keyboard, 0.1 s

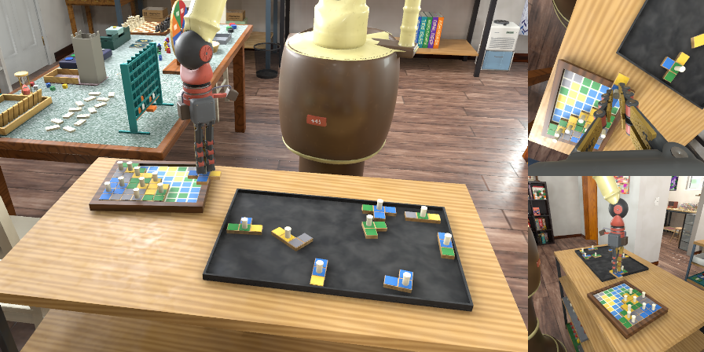R -146 560 1011, 1 100 0, 42 -1 -91, 11. Camera 668, 0 51 86, 100 0 0

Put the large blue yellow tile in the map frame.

> a18 w15 x11
